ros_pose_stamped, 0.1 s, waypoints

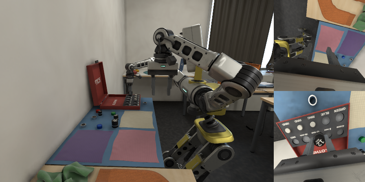R 473 -282 104, -1 1 -100, 3 100 1, 34. L 314 337 291, 1 0 -100, 100 -3 1, 50. Base. Camera 404 918 466, 1 -96 -28, -100 -1 0
right_pose: {position: {x: 0.4727, y: -0.2817, z: 0.1044}, orientation: {x: -0.016, y: -1.000, z: -0.004, w: 0.004}}
right_gripper: {position: 0.0343}
left_pose: {position: {x: 0.3141, y: 0.3366, z: 0.2914}, orientation: {x: 0.719, y: 0.695, z: 0.002, w: 0.002}}
left_gripper: {position: 0.0496}
base: {forward: 0.0000, left: 0.0000, turn_left: 0.000}

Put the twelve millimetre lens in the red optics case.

right_pose: {position: {x: 0.4953, y: -0.3004, z: 0.0854}, orientation: {x: -0.012, y: -1.000, z: -0.003, w: 0.002}}
right_gripper: {position: 0.0284}
left_pose: {position: {x: 0.3142, y: 0.3361, z: 0.2917}, orientation: {x: 0.717, y: 0.697, z: 0.001, w: 0.002}}
